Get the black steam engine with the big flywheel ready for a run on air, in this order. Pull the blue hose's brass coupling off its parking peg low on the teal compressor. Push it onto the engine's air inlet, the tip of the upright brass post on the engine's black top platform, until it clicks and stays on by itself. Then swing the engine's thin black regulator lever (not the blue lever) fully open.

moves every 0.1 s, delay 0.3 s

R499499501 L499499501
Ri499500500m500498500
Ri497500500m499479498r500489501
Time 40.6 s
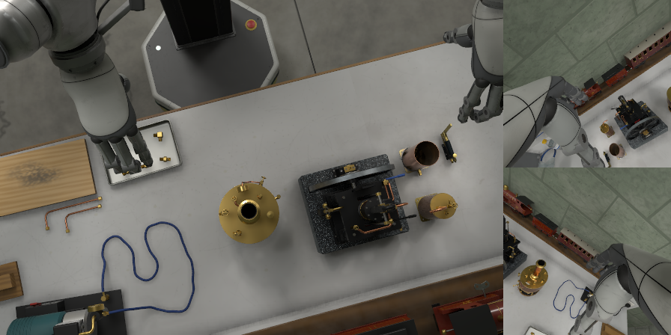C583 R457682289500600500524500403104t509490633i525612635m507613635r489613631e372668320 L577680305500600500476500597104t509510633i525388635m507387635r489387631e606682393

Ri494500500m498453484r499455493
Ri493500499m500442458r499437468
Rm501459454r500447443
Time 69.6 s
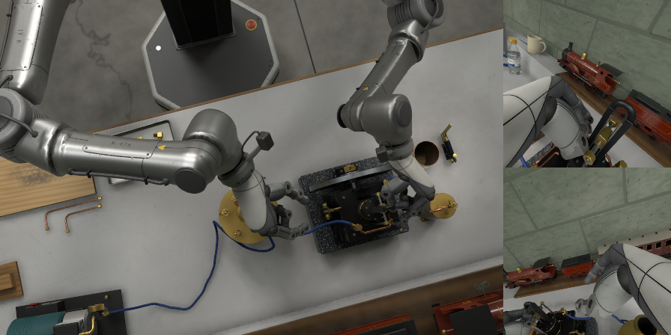C583 R524728256576564495493500400017t515527634i516574635m507547580r489544571e400704295 L578763254472560425406500535000t523452586i518443636m507453580r489457572e596773375

R499499502 L519476534i500499500e520485524
L516470539i499494503e520483526
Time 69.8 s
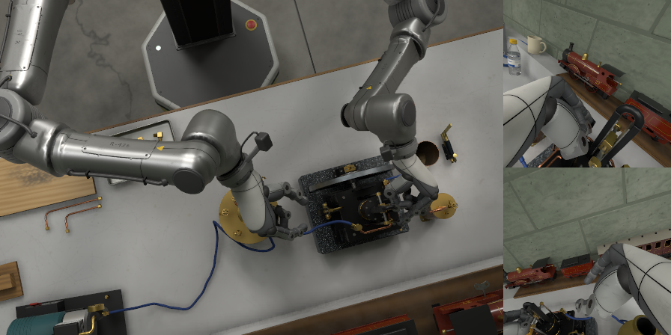C583 R523728256576564495493500400017t515527634i516574635m507547580r489544571e400704295 L581762255472560425406500535000t522452587i520455632m507453580r489457572e598773378

L514466541i499493503e519481527
L512465543i499495502e519479530
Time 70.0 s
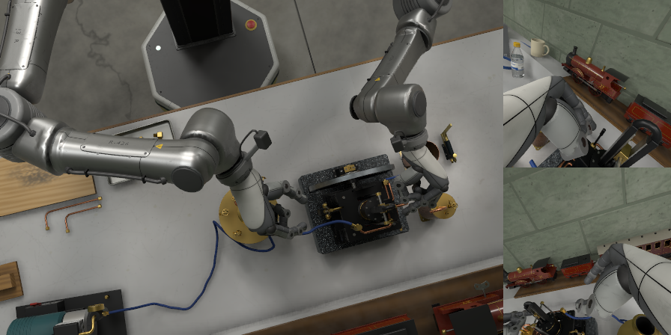C583 R523727257576564495493500400017t515527634i516574635m507547580r489544571e400704295 L585758262472560425406500535000t522453587i521459630m507453580r489457572e603770384

L511466543i499495502e517479530
L509472536e513482525
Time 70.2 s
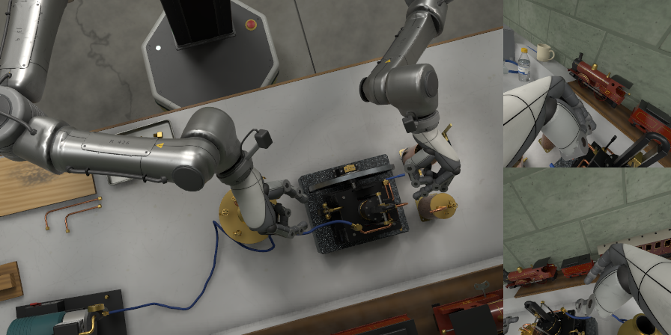C583 R523728257576564495493500400017t515527634i516574635m507547580r489544571e400704295 L589752270472560425406500535000t522453587i520454632m507453580r489457572e607766390

R499499502 L506480526e509485518
L502489513
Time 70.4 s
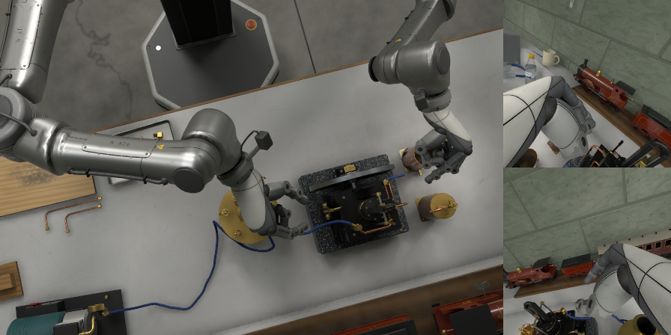C583 R523728256576564495493500400017t515527634i516574635m507547580r489544571e400705295 L592745279472560425406500535000t523452587i519452633m507453580r489457572e611761397

hold
L499499500
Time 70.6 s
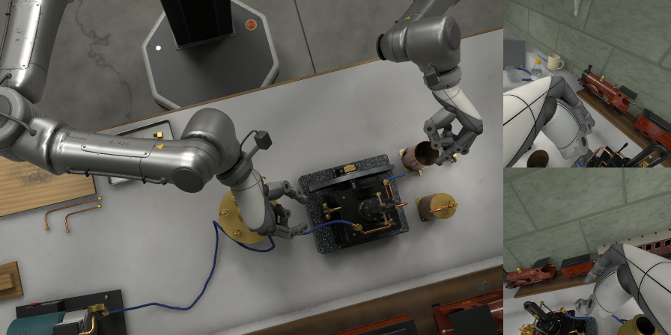C583 R523727257576564495493500400017t515527634i516574635m507547580r489544571e400705295 L594740286472560425406500535000t523452587i519448635m507453580r489457572e613758402

hold
hold
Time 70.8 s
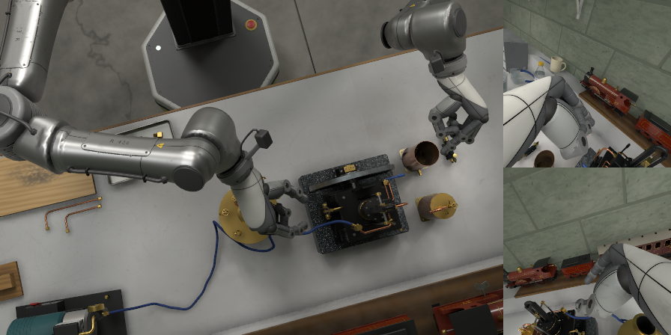C583 R523727257576564495493500400017t515527634i516574635m507547580r489544571e400705295 L594738288472560425406500535000t523452587i519448635m507453580r489457572e614757403

hold
hold
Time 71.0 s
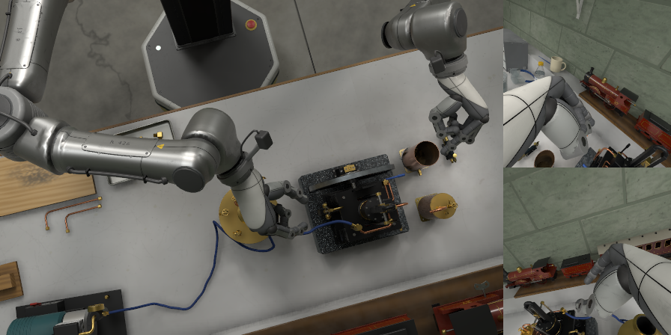C583 R523728256576564495493500400017t515527634i516574635m507547580r489544571e400705295 L595738287472560425406500535000t523452587i519448635m507453580r489457572e614757403

hold
hold
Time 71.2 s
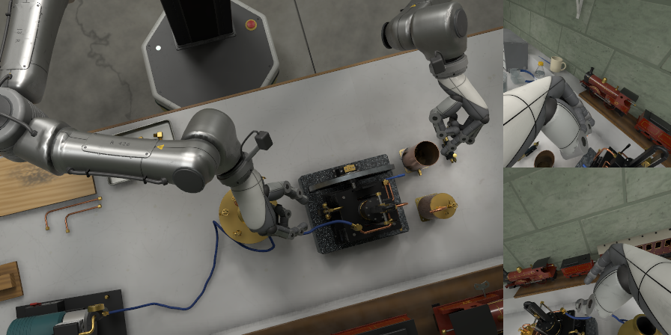C583 R523728257576564495493500400017t515527634i516574635m507547580r489544571e400705295 L595738287472560425406500535000t523452587i519448635m507453580r489457572e614757403

L498499501
hold
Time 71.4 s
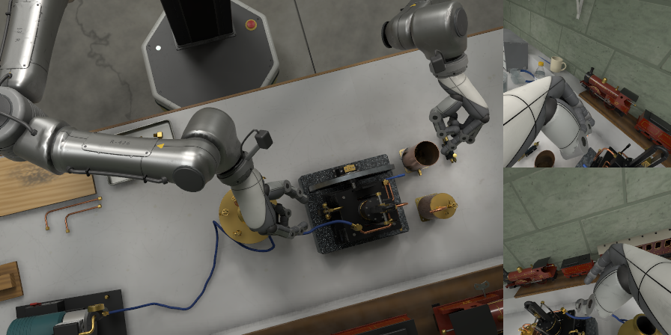C583 R523728257576564495493500400017t515527634i516574635m507547580r489544571e400705295 L595738288472560425406500535000t523452587i519448635m507453580r489457572e614757403

hold
hold
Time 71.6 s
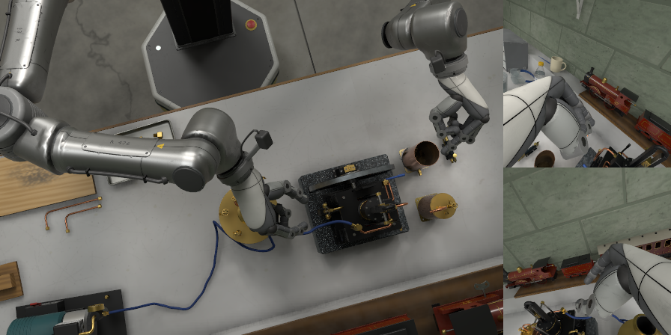C583 R523728257576564495493500400017t515527634i516574635m507547580r489544571e400705295 L595738287472560425406500535000t523452587i519448635m507453580r489457572e614757403

hold
hold
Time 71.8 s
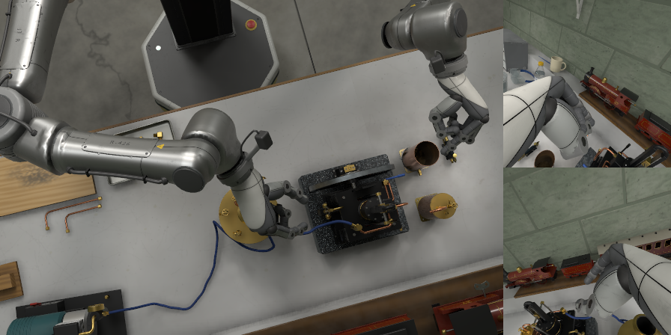C583 R523728257576564495493500400017t515527634i516574635m507547580r489544571e400705295 L595738287472560425406500535000t523452587i519448635m507453580r489457572e614757403

hold
hold
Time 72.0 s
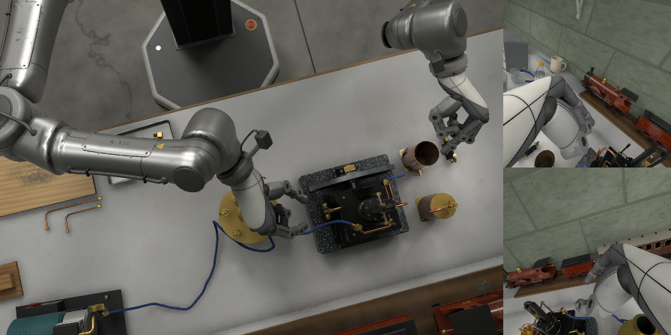C583 R523728257576564495493500400017t515527634i516574635m507547580r489544571e400705295 L595738287472560425406500535000t523452587i519448635m507453580r489457572e614757403

done
